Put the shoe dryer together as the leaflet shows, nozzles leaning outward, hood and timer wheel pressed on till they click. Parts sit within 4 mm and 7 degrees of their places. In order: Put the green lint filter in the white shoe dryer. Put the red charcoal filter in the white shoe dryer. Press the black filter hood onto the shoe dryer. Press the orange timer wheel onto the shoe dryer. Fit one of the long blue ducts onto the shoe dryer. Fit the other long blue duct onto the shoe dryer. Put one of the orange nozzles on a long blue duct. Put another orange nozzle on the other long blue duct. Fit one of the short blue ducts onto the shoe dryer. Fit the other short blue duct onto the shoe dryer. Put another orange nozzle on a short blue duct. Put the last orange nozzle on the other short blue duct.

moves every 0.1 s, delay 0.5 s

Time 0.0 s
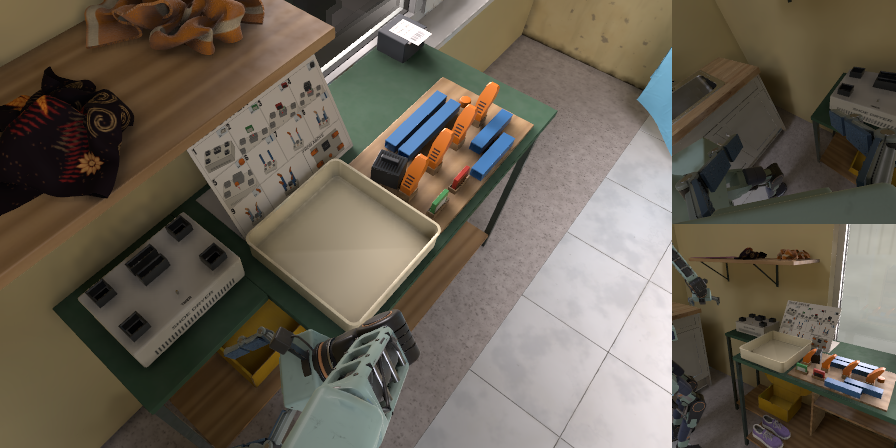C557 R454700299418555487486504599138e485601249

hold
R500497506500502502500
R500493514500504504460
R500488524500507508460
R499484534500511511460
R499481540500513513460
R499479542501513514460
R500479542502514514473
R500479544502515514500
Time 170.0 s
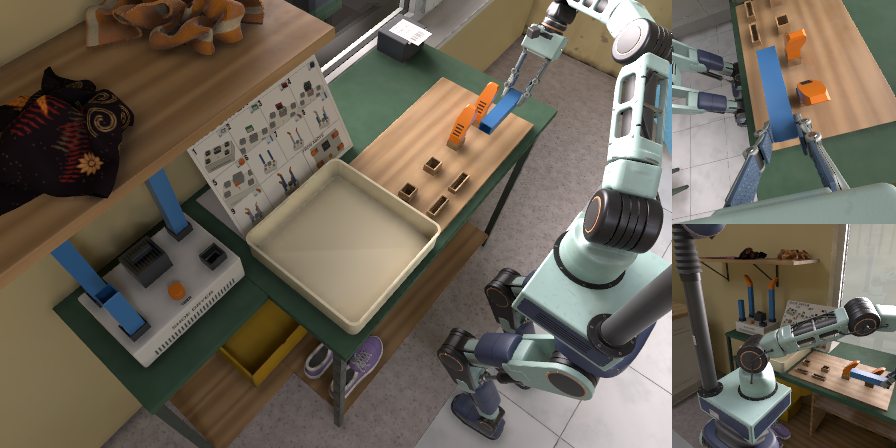C557 R621749519465585460425500566035e650667461

R449493482501494514500
R448492481502495515500e504488492
R448492481504496516500
R448492481505496516500
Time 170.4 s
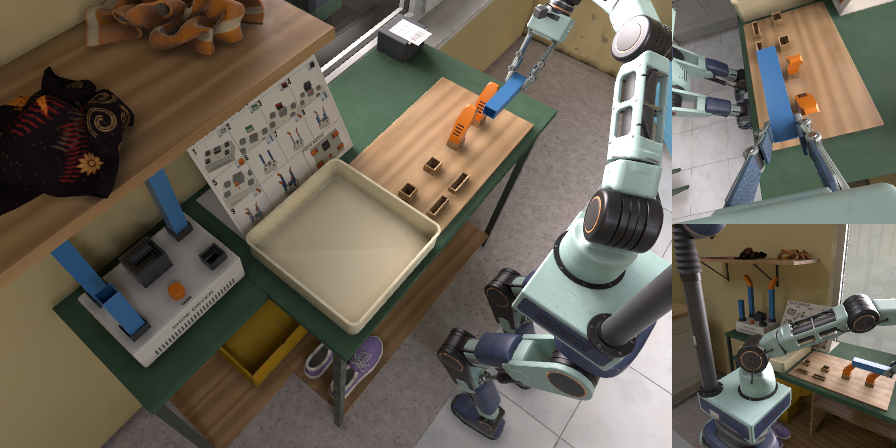C557 R618736519462583459424497564035e649664460

R449493481506496515500
R448493480507496515500
R449492479508497515500
R448492479509498514500e505492493
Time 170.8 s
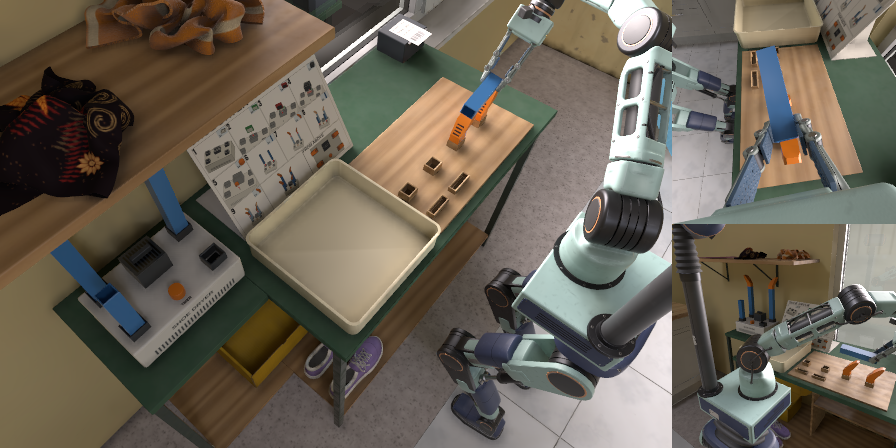C557 R597731512451576458421481558035e648657457

R450493479510498514500
R449493478511498514500
R450493478512498513500
R450493477513499513500
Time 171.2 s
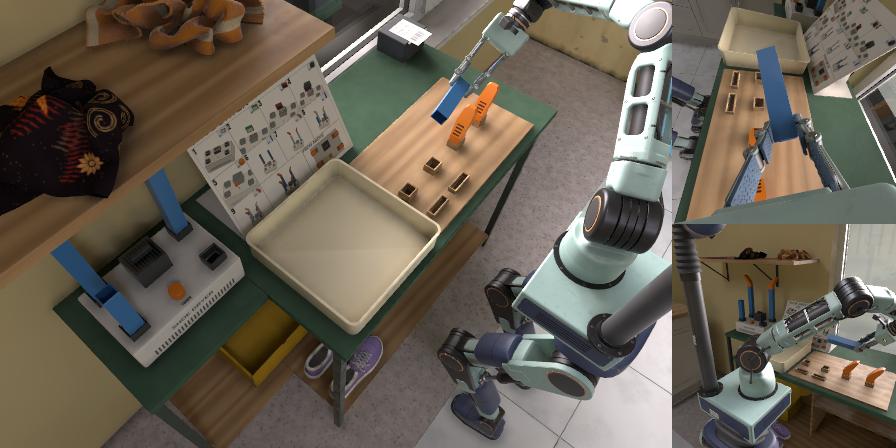C557 R575728503437567461424458550035e649652453

R451492476514500512500
R452492475515500511500
R452492473516500510500
R452493473516500509500e501509507
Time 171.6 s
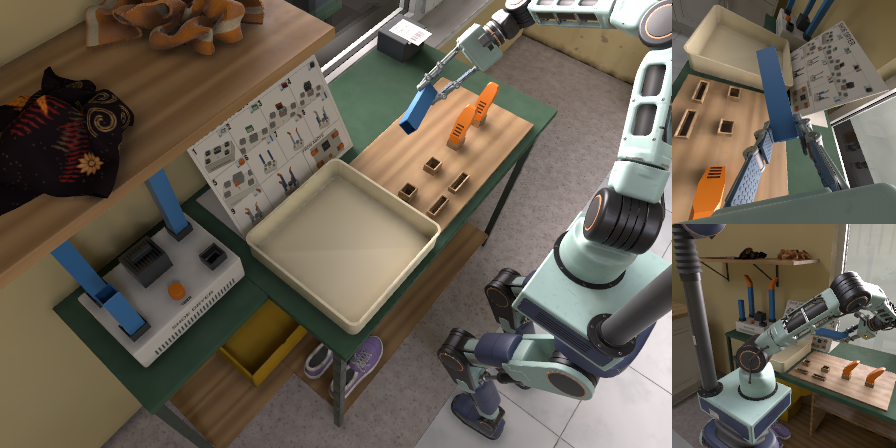C557 R552725494426558467433437539035e650648450

R453492472517500508500e498512510
R454492472518501508500e493512511
R454492469519501506500e486511511
R455492468519501505500
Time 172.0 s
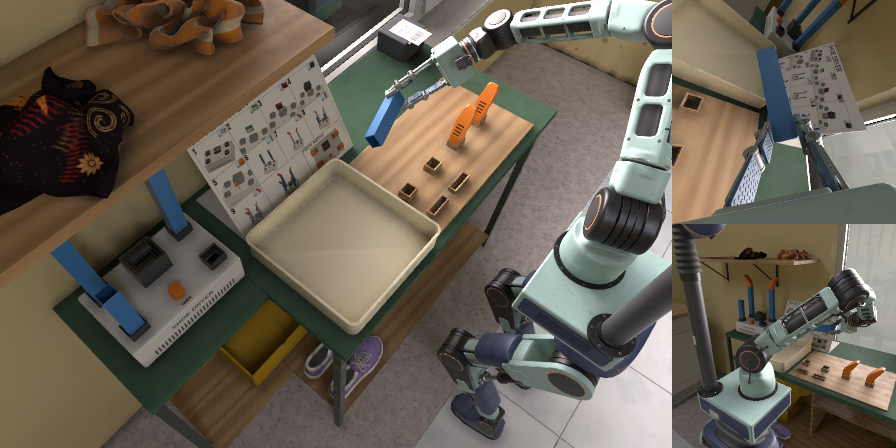C557 R531721484417551478445420523035e650647449

R456491468519501503500
R458491468519502502500
R459491466520502501500e455489494
R460492466520502500500e450483486
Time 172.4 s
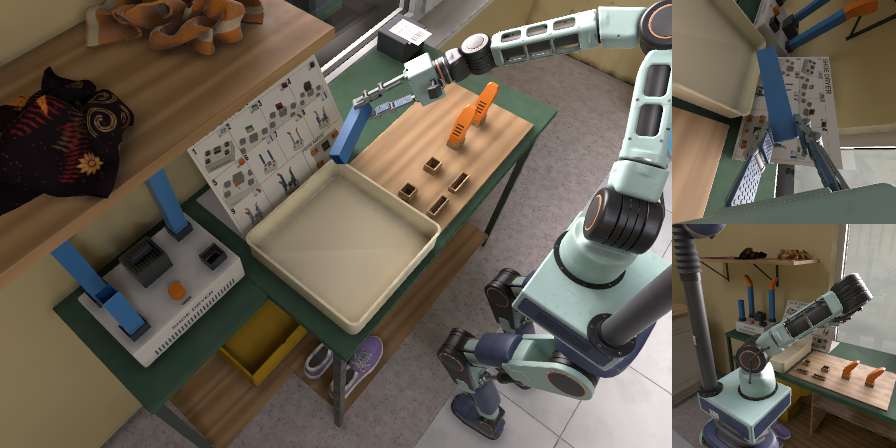C557 R510718472411545490455411502035e648650452

R461493466519502498500e445475474
R461492464518502496500e443471462
R462491463518502495500
R464491462518502494500
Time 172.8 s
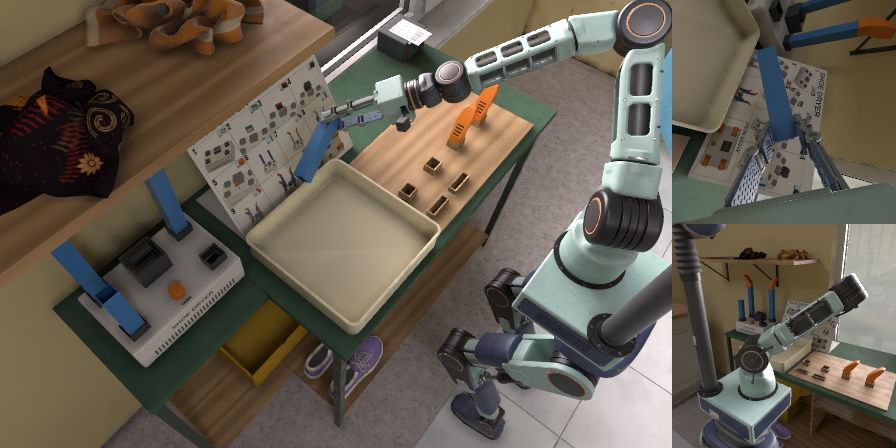C557 R491715458409542505458412478035e635650454

R464490461518501493500e450480445
R465490462518501492500e455490451
R466490461517501491500e458499457
R466491460516502490500e459508463
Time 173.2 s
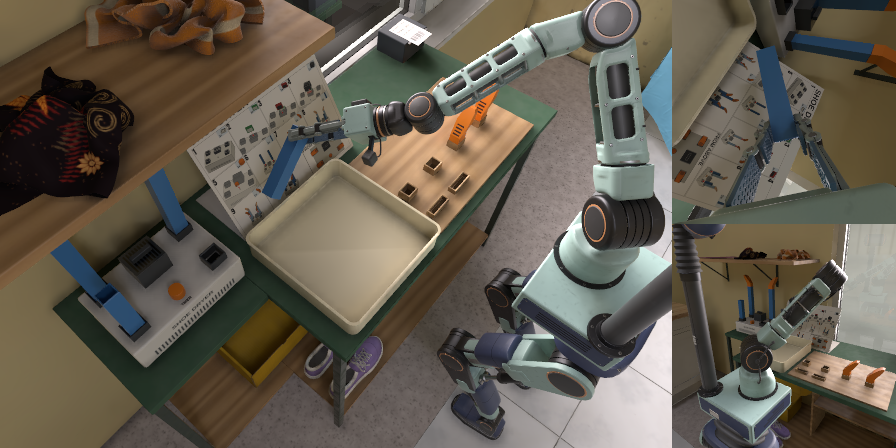C557 R474712443411542519454423455035e612641444

R466491458516501489500e458515467
R466492457515500488500e458520468
R467492457514500488500e459525467
R468492457513499487500e459530464
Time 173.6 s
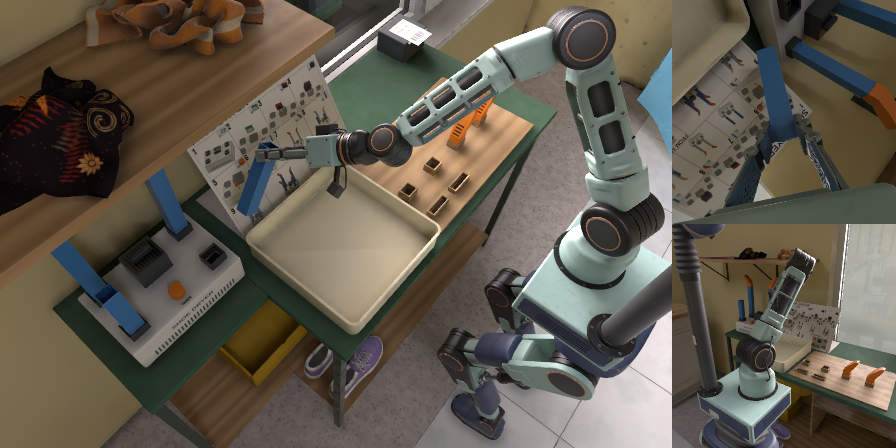C557 R458708426416544532446443438035e591633422

R470495459512499488500e461534461
R473497464510499489500
R481504475507499493500
R490508487504499497500
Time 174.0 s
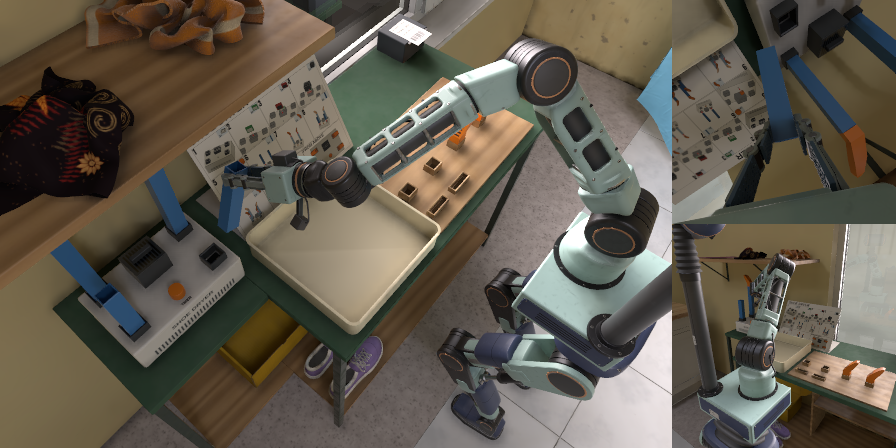C557 R443704409425549545437469428035e572639407

R496505496
R498501500
R500499501500500500500
hold
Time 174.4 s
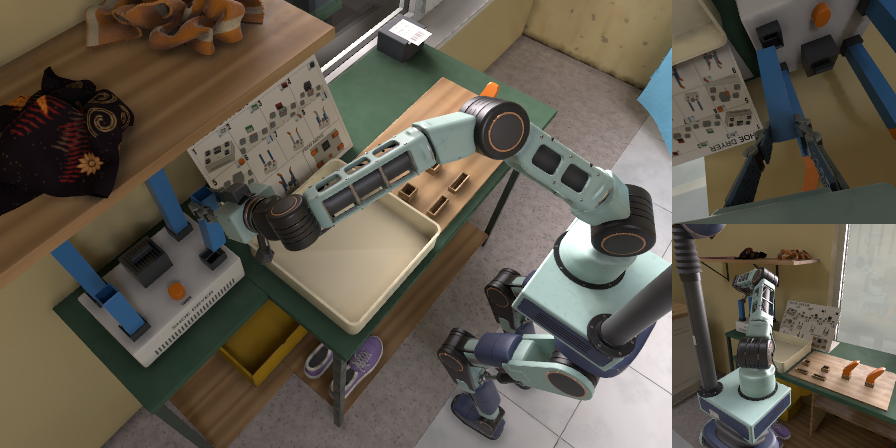C557 R430703391435555553434495425035e555653390

hold
hold
hold
R499505499501500501500
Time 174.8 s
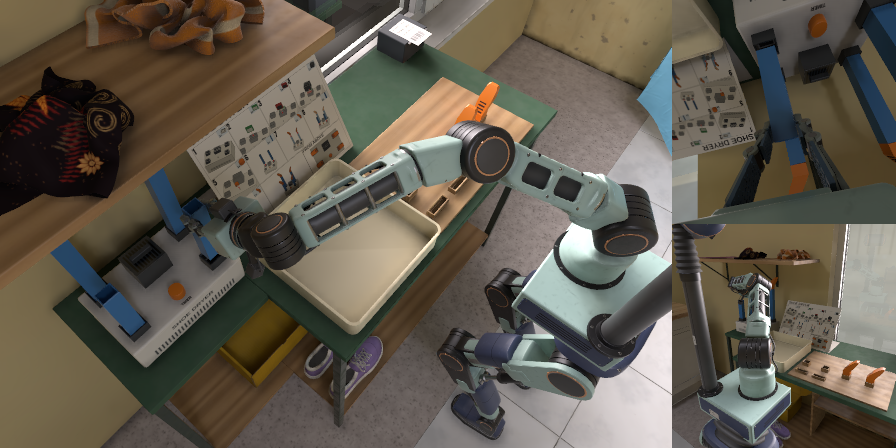C557 R428705387436555555435500424035e552658386

R499509498
R499513498501499501500
R500512499
R500512501
R500515501
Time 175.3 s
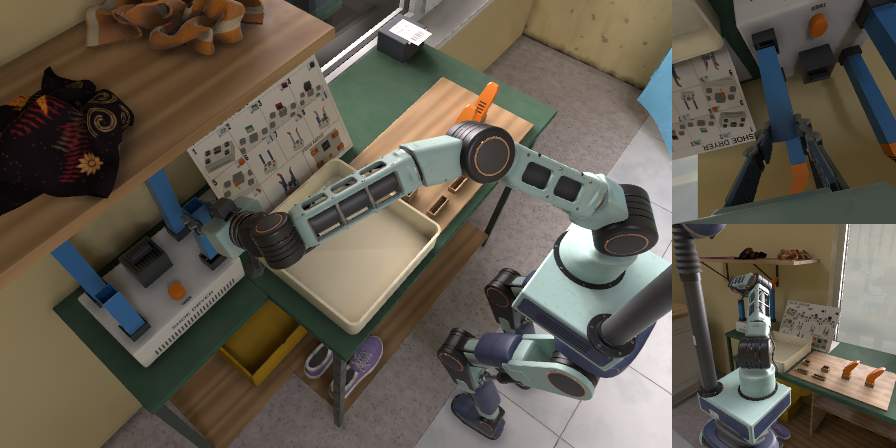C557 R428705388437555555435500424035e552658386

R500513500
R500510500
R500506500
hold
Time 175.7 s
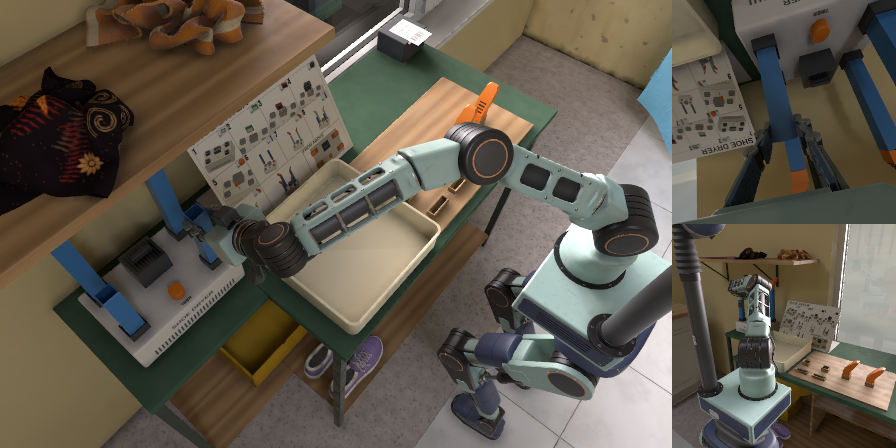C557 R427710387435553555435500424035e551659386

hold
R500502500
R500501500500500500515
R500500500
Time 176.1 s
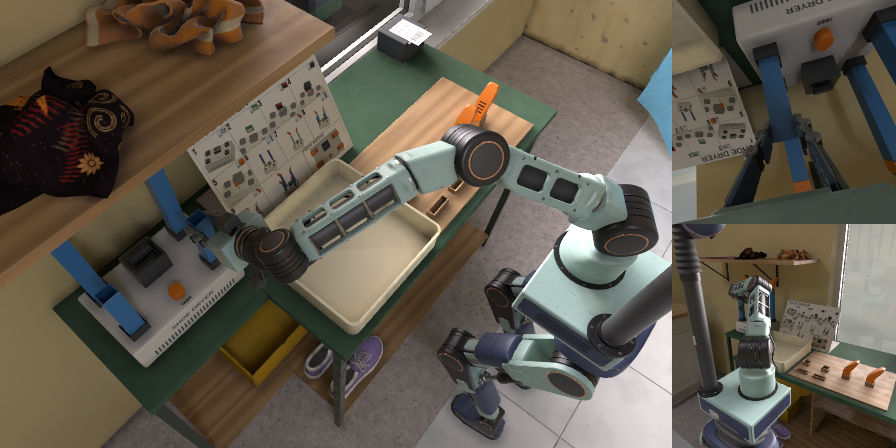C557 R427715387435553555435500424035e550661386

hold
hold
hold
hold
R507496494
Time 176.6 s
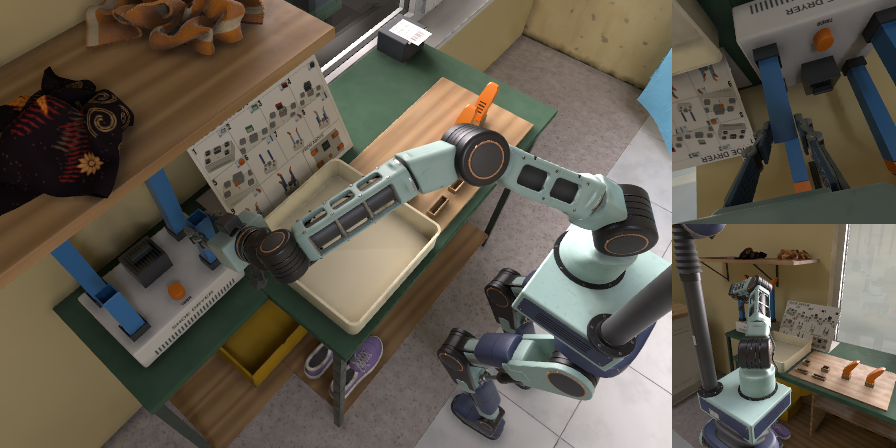C557 R427715387435553555435500424043e551660386

R515491488
R520486483
R522483481
R521477482
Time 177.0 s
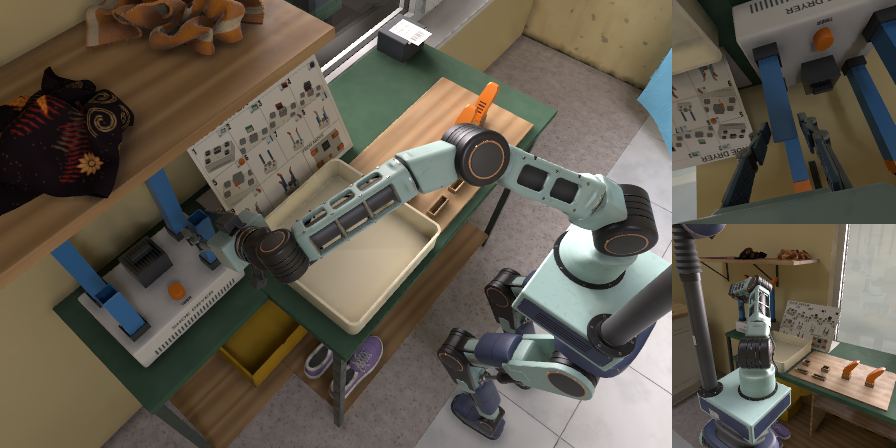C557 R427715387435553555435500424050e551660386

R519473484
R513476490499501499500
R507482494
R502490497
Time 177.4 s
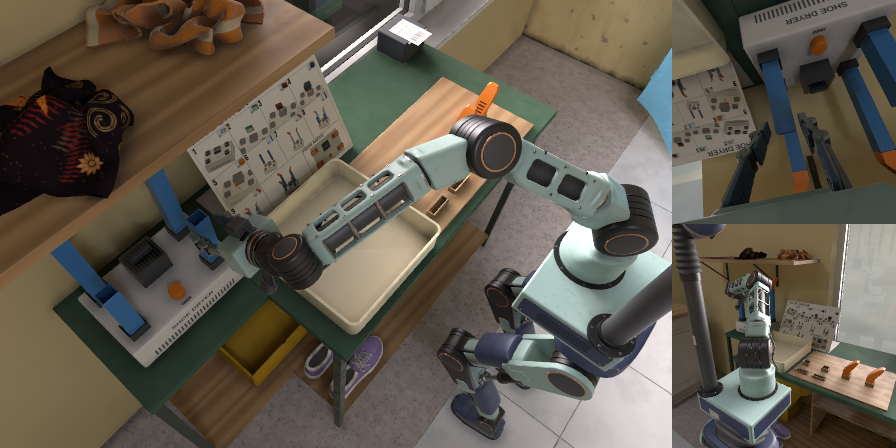C557 R434711381435553555435500424050e553655386

hold
hold
hold
hold
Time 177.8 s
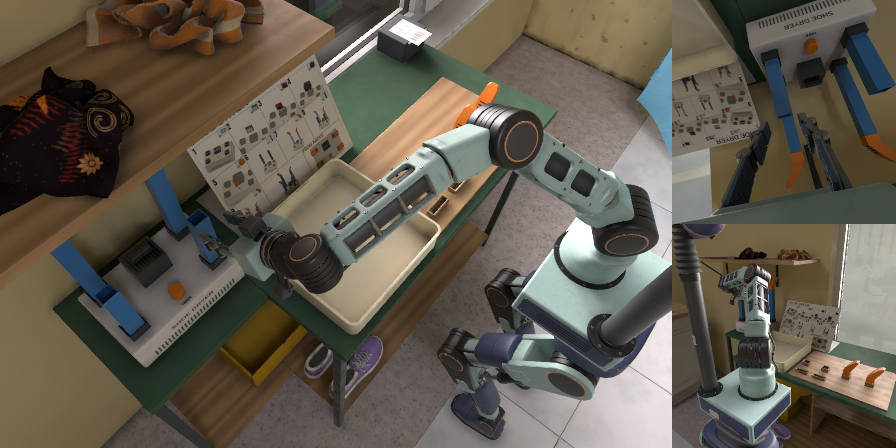C557 R441700376436553555435499424050e559648385

hold
B500502500
B500505500
B500509500
B500513500
B500516500
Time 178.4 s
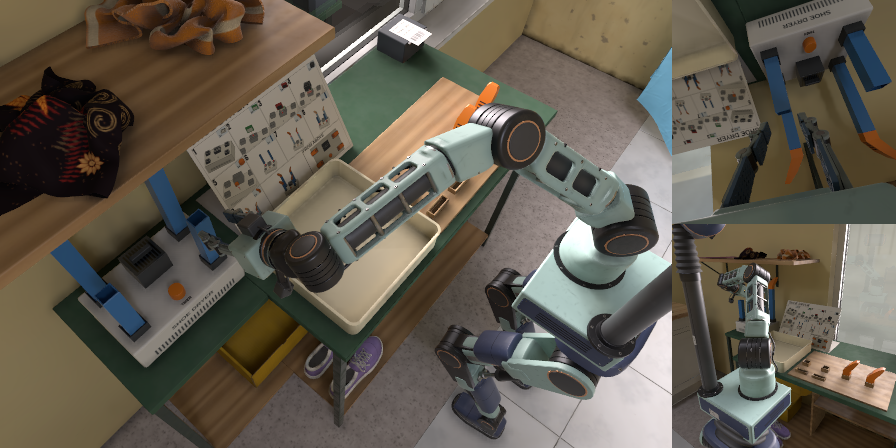C557 R441698375436554555435499424050e559647384

B499519500
B499522500
B500525500
B500528501
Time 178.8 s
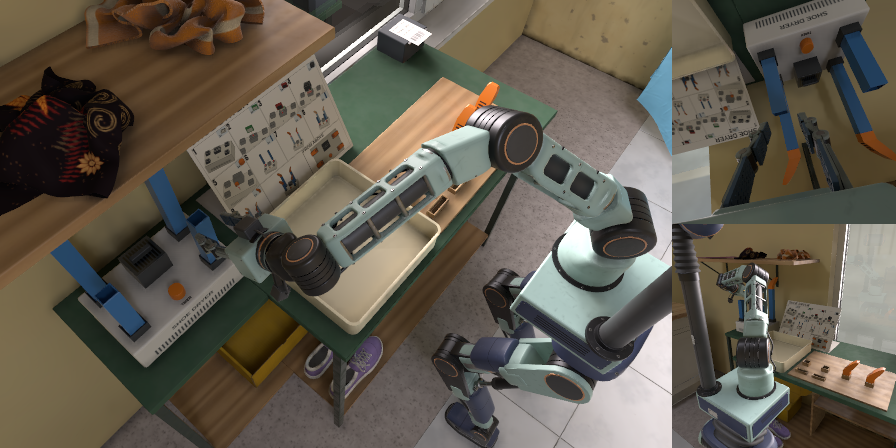C557 R439698373436554555435499424050e558647382

B500531501
B499533500
B499534500
B499536500
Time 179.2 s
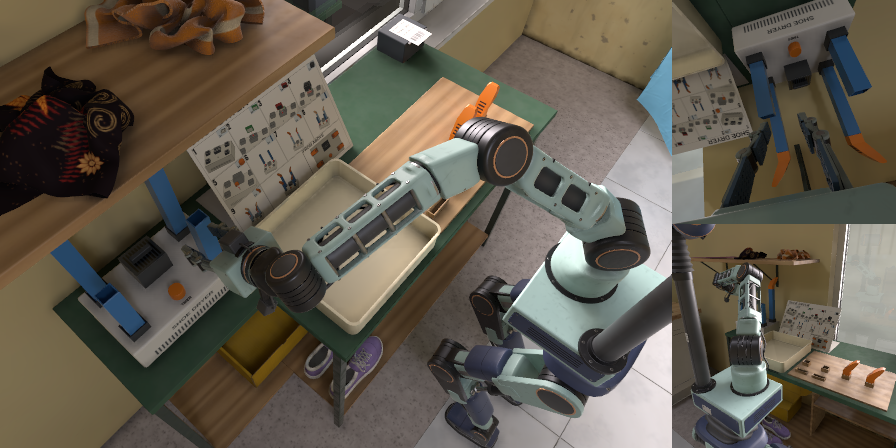C557 R434698366436554555435499424050e553647376

B500537500
B500538500
B500538501
B499539501
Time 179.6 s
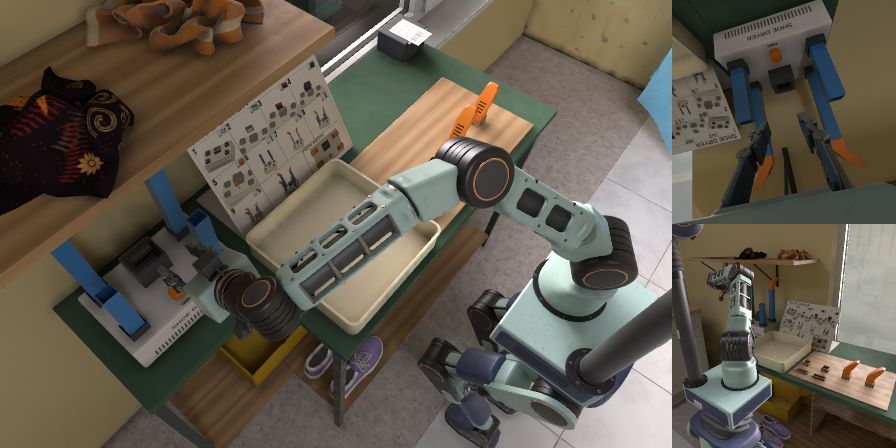C557 R425698356436554555435499424050e544647366

B499538500
B499538500
B500537500
B500536500
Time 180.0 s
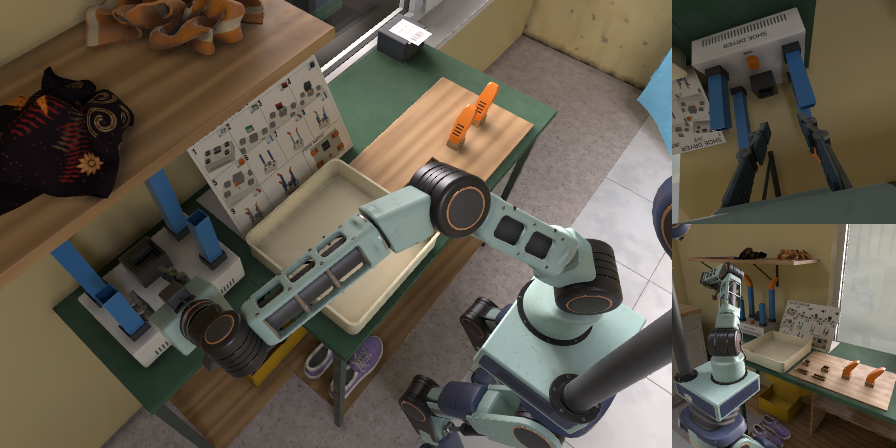C557 R414698343436554555435499424050e534647354

B499535500
B499533501
B499531501
B500528500
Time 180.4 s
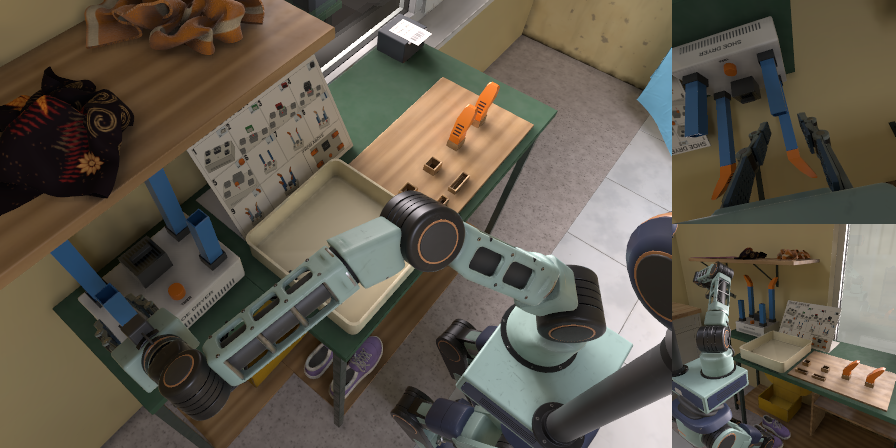C557 R403698330436554555435499424050e523647341

B500526500
B500523500
B500520500
B500516500
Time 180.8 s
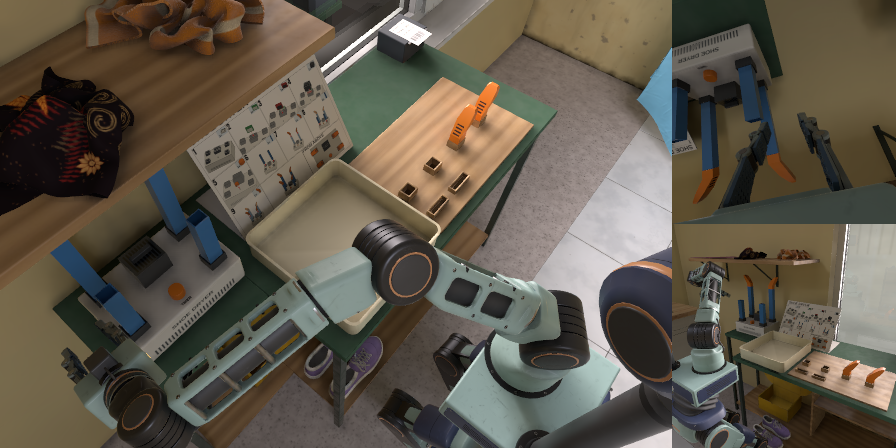C557 R394698318436554555435499424050e513647329

B499513500
B499509500
B500506500
hold
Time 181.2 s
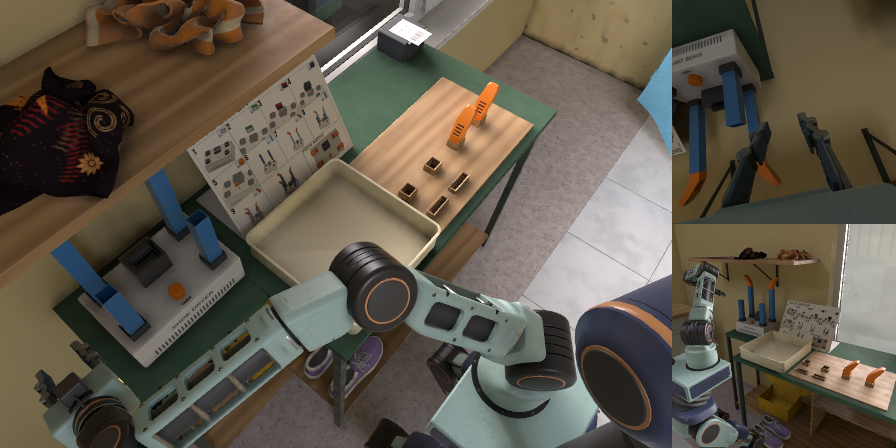C557 R386698310436554555435500424050e505647321

hold
hold
hold
hold
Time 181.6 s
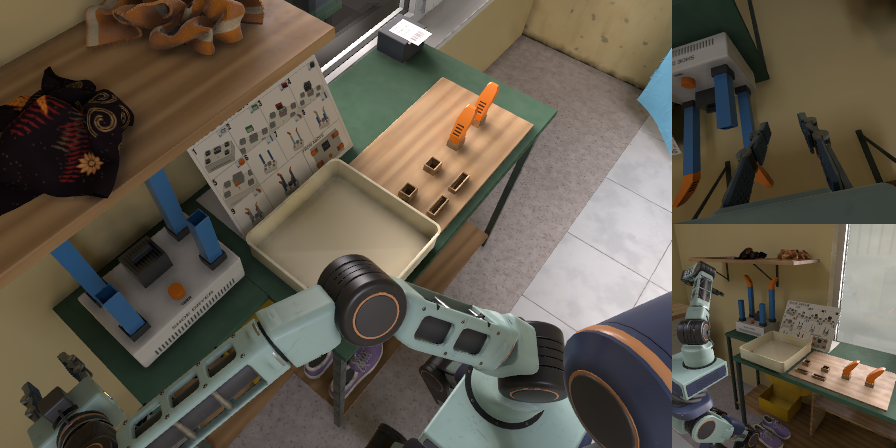C557 R383698306436554555435500424050e502647316

R507502509501500501506
R515504519501501503500
R523505531501502504500
R528506537502502504500
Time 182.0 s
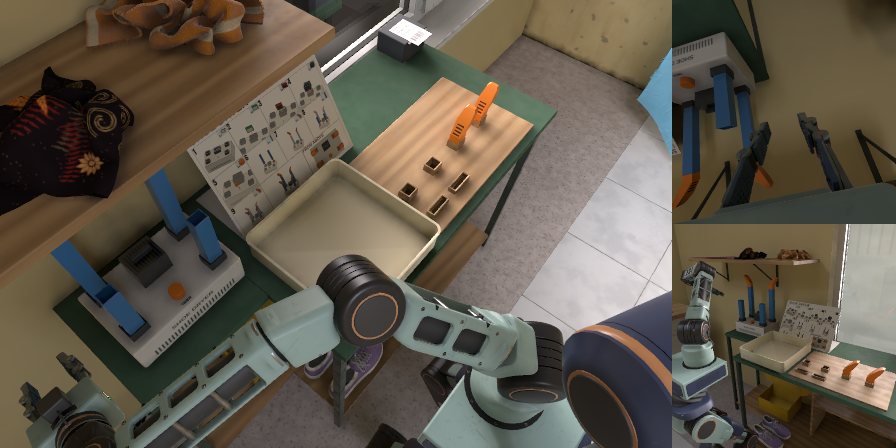C557 R383698306436554555435499424050e501647316

R532508542503502505500
R533508544502502505500
R534509544502503505500
R534509543501504505500
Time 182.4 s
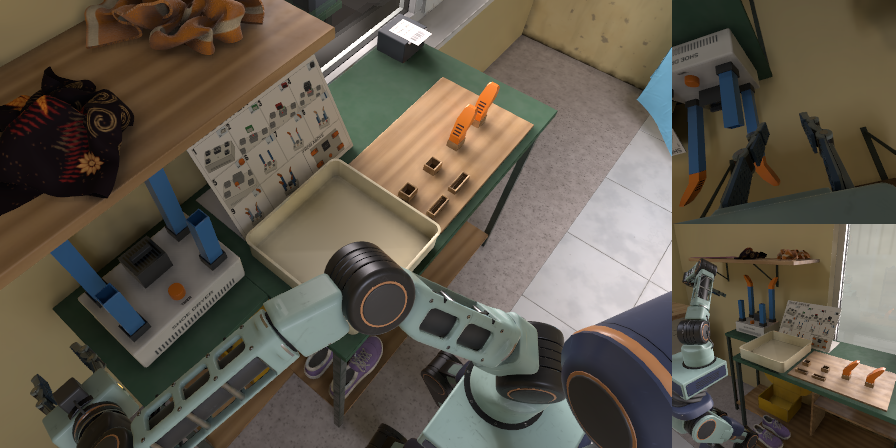C557 R387700312434551556435498424056e504644319

R535509543501504506500e523486512
R535508543500505506500e522489511
R534508542499506507500e519491508
R535509543499506507500e518492507
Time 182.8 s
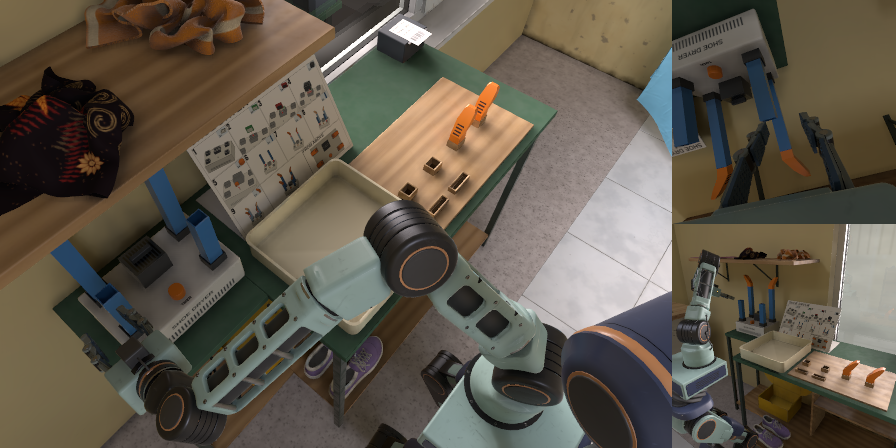C557 R401703330432543559433495426056e516633326

R535508542499506507500e516493508
R536509542498507508500
R536508541497508509500
R537509542496509509500
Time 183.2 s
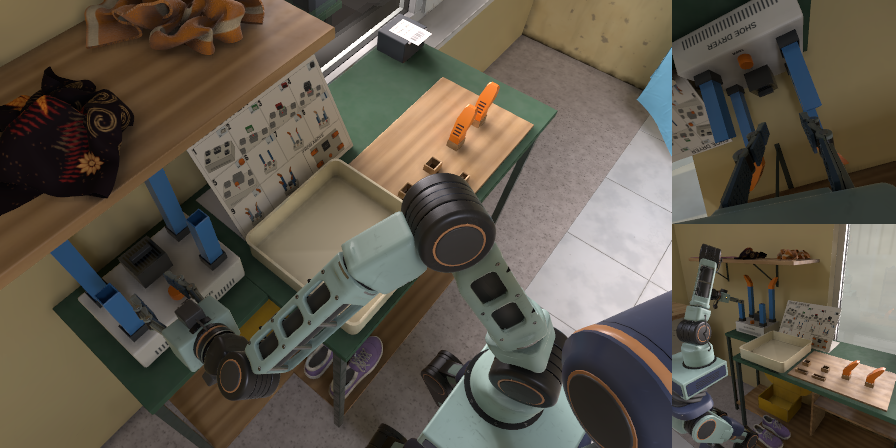C557 R416707349432536564429489430056e527627331

R537508541495510510500
R537508540494511511500
R538508540494511513500
R538509540494511513500e506503517
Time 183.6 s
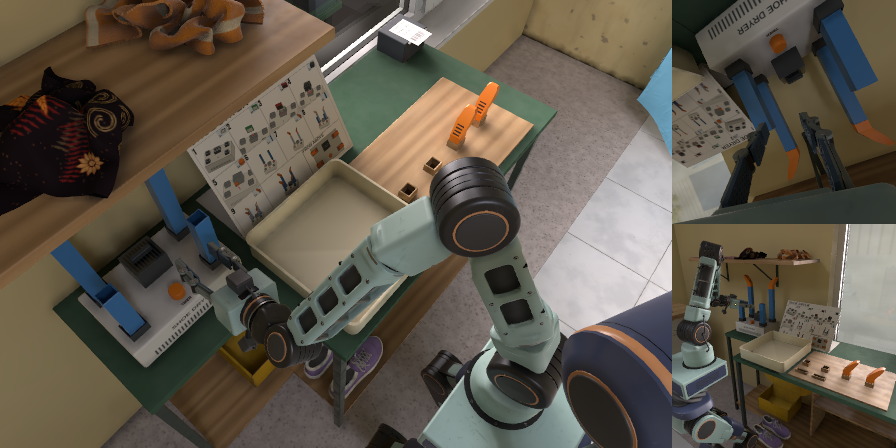C557 R432710367434529569425479437056e534624334

R537509538493512513500e507504518
R536508536493512513500e506504516
R535507534493512514500e505504515
R532507531493512514500e505504514
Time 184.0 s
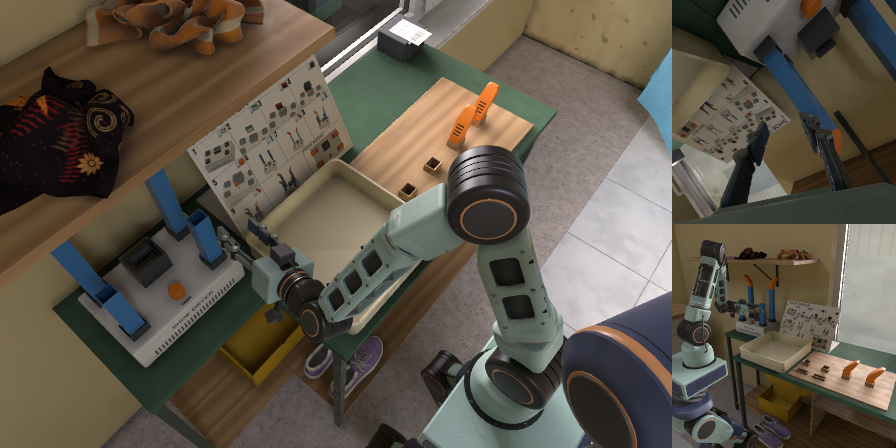C557 R448714384440525576422462450056e539623338

R531507528493512514500e505504513
R528506525493511514500e506503512
R528505524493512514500e506503512
R527505524494512514500
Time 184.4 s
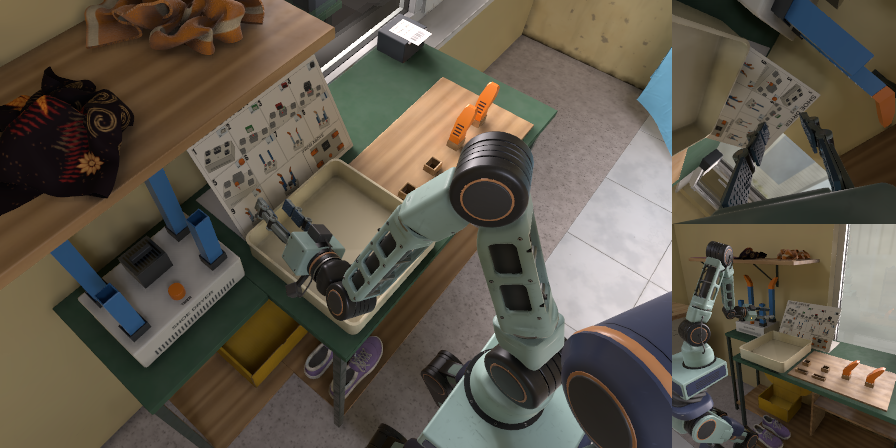C557 R465717401448521583425442468056e542624345

R528506525494512514500
R527506524495511514500
R527505523495511514500
R527505523495512514500
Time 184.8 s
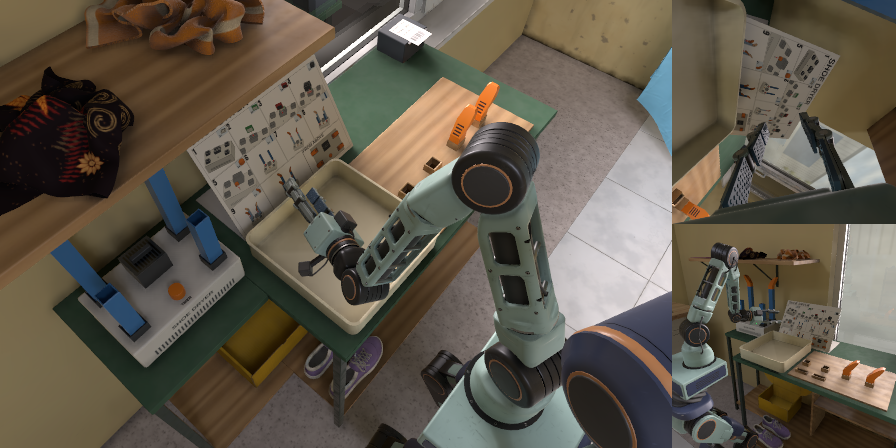C557 R478720413459521589436424487056e544626351

R526505522496512515500
R525506521496512515500
R523505519496511515500
R520503516497510514500e509505510
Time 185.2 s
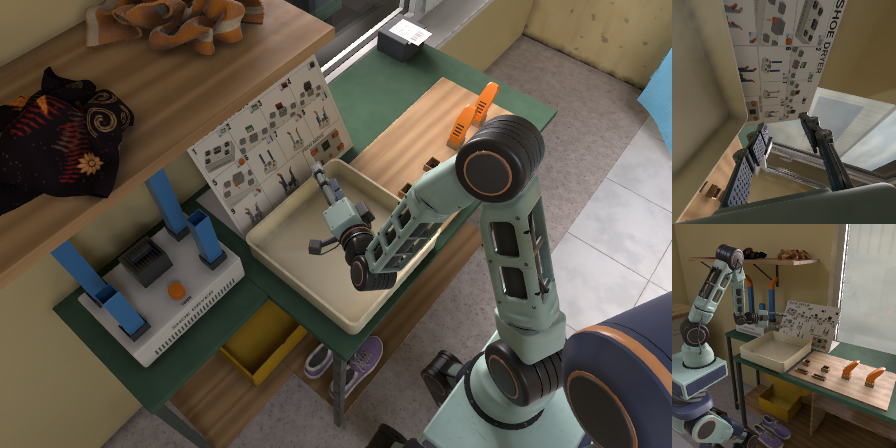C557 R490723423470521593453412504056e547627356

R513502510498507509500e507504508
R505501503
hold
hold
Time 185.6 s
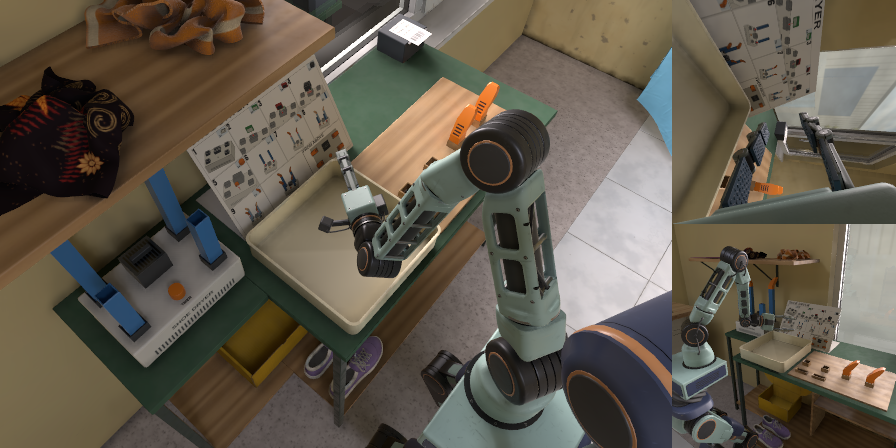C557 R501725433482521596476404517056e550629361

R509502507499505506500
R518504514498510512500
R523505518498511515500
R522504517498511515500
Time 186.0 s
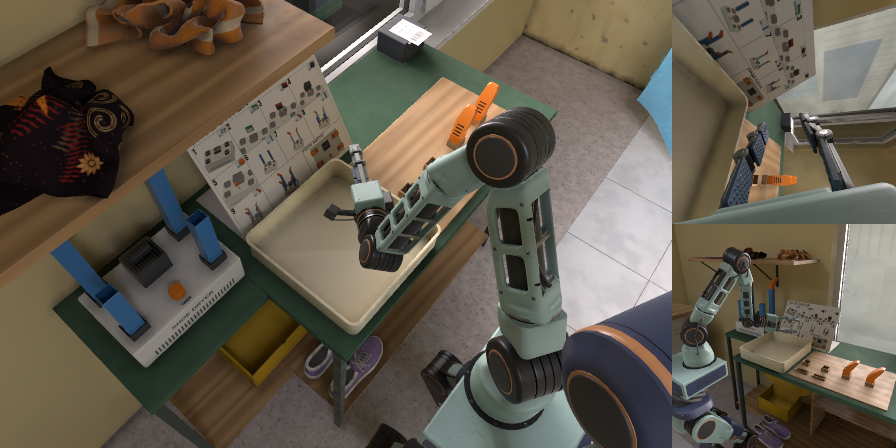C557 R506726436487522597488403521056e553631364

R522504516498512515500
R522504517499512516500
R522504516500512515500
R522504516500512515500
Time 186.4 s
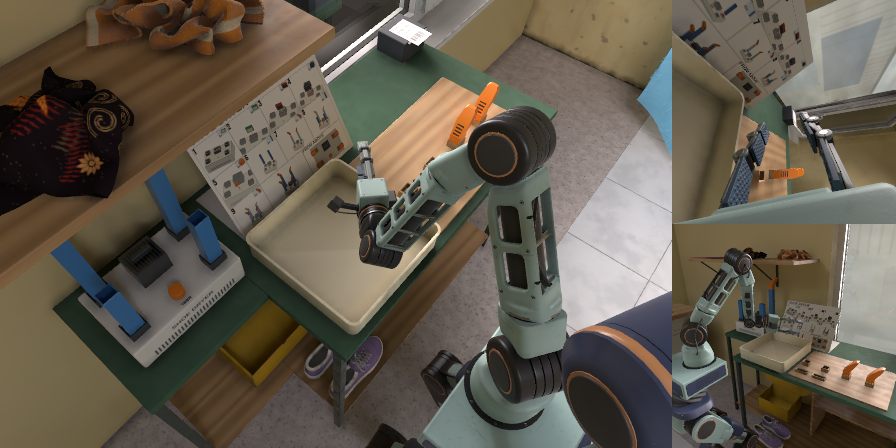C557 R511727440494522597502403523056e554632365

R521504516500511515500
R522504517501512515500e512507511
R522505516502512515500
R521504515502512515500
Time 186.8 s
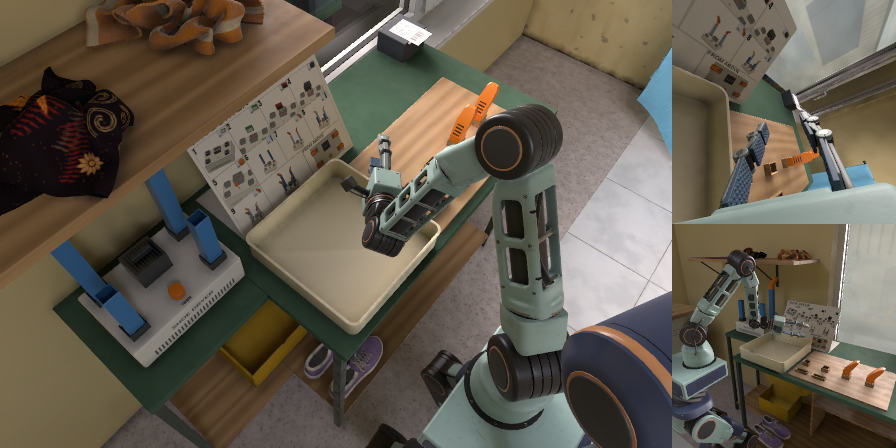C557 R521728447505524597528407522056e558633369

R521504514502512515500
R519504514502511514500
R520504514503512514500
R519503513503512515500
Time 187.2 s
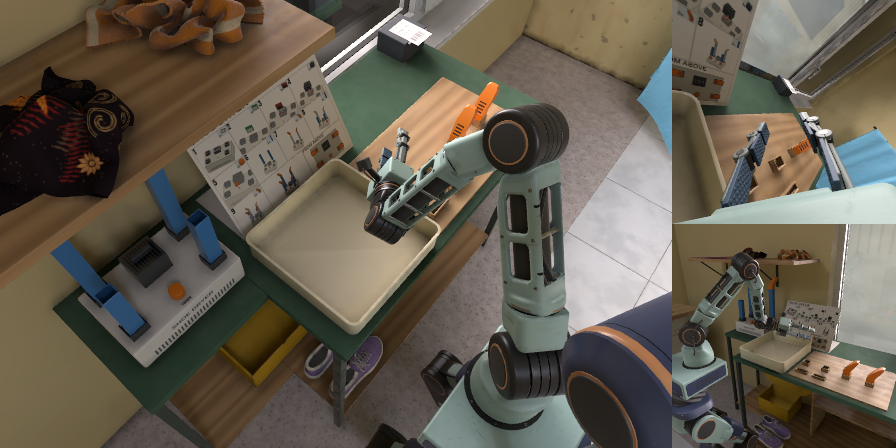C557 R531730454517526595552415514056e562636373

R519503513503512515500
R520504514504512514500
R519504513505512514500
R519503513505512514500
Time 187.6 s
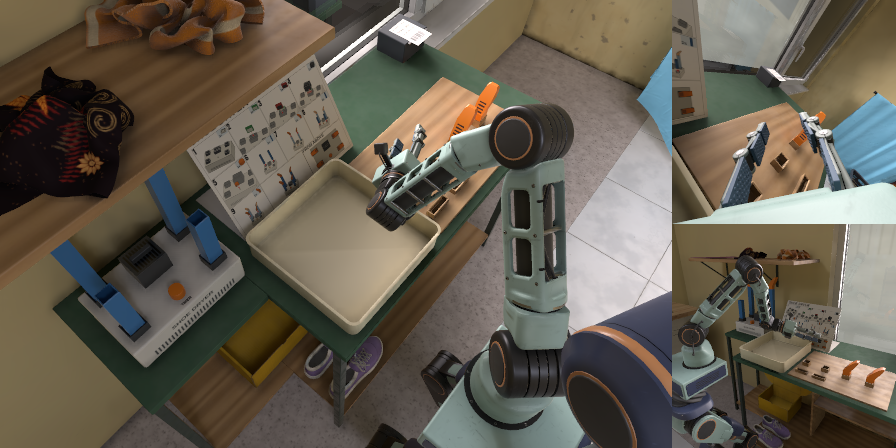C557 R540732461528527592571429500056e565639377

R519503513505512514500e510510509
R519504513505512513500e510511509
R519504513505512513500e508511508
R519503513506513513500
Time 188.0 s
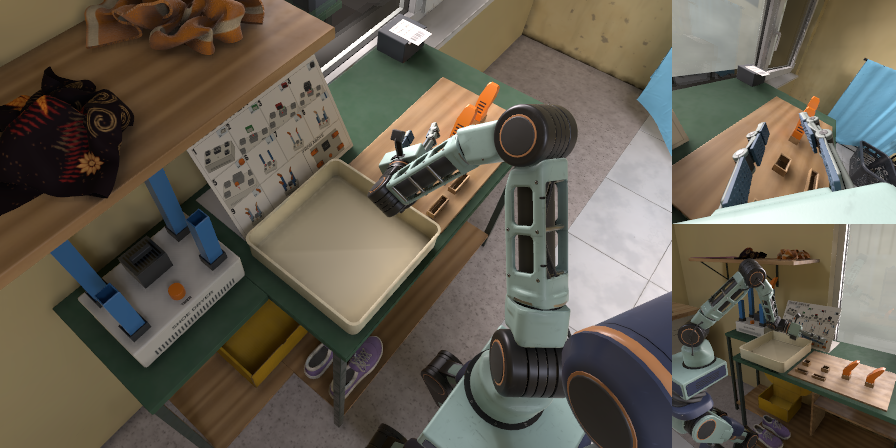C557 R548734466538530588583447482056e569642380

R519503513507513513500
R520504513507512512500
R518504512507511511500
R516504511507511510500
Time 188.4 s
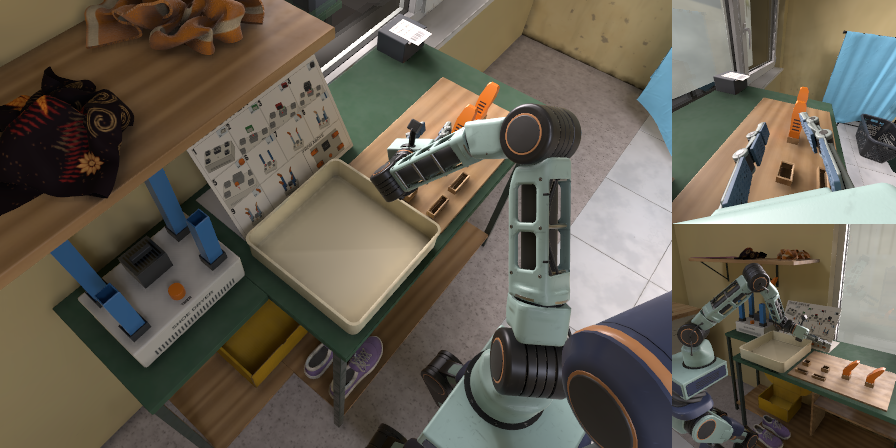C557 R557736472548532582586467462056e573646384

R511504508505508507500
R508504506503505505500
hold
R501501500
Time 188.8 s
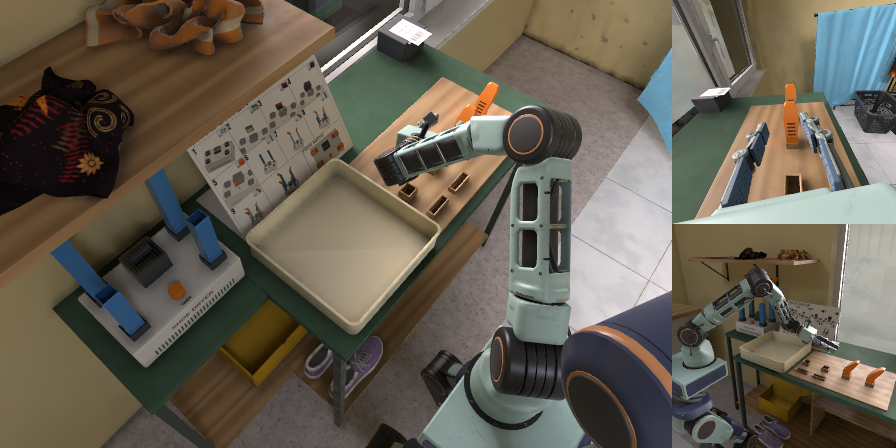C557 R565737478557534575582488444056e576651387

R500500500500500500500
hold
hold
hold
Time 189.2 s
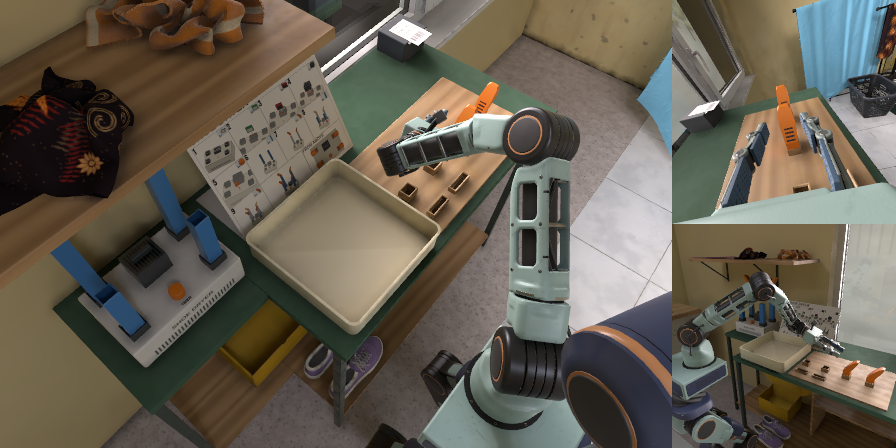C557 R570739481561535571576500435056e577655389

R503508503
R506516507
R507520510
R506520509
R507519508
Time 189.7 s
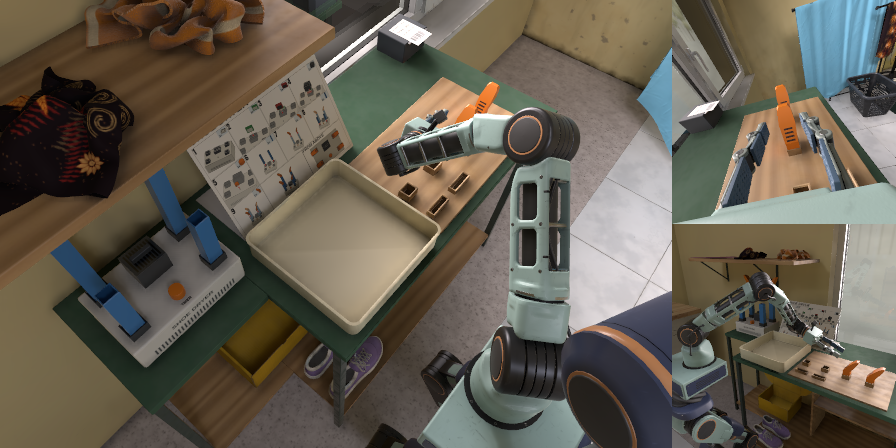C557 R570739481561535571576500435056e577655389

R507518508e504516508
R507518509
R507517509
R506516507
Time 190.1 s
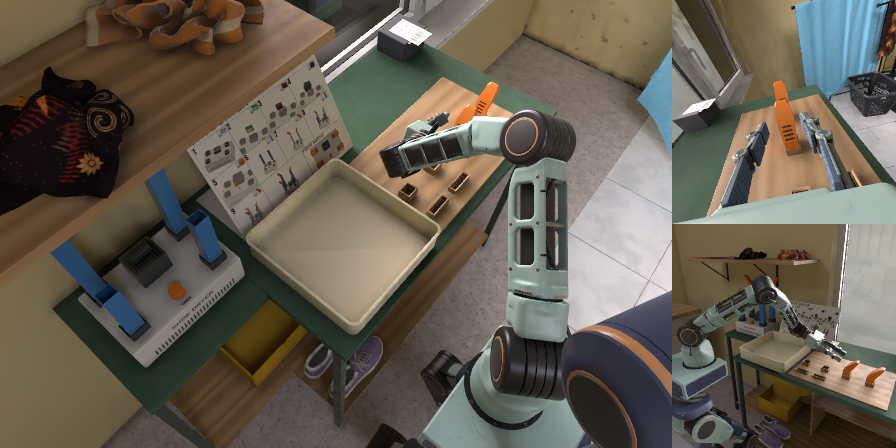C557 R572744484561535571576499435056e577659392

R505514505
R503507503
R501502501
hold
